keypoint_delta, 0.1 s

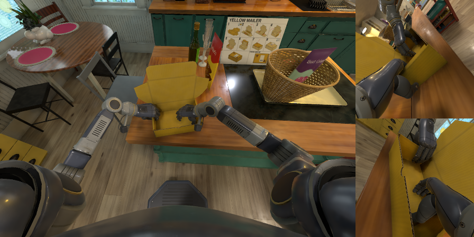R 44 610 377, 1 100 9, -90 -3 44, 60, tips 9 6 123, 21 80 125, 4 81 125, -13 83 122, -27 85 109. L -134 602 387, 15 96 25, -97 19 -12, 3, tips 12 -37 121, 21 -56 123, 5 -55 125, -12 -57 121, -28 -58 109. Base. Head 0 57. Camera 627, 0 84 54, 100 0 0

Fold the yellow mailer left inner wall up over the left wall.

R501511500482501505509501491t506508501i500501500m500500500r500501500l500501500 L500509499504499500496501499t506479491i499511496m500511495r500504499l501502499 B500500500 E500499
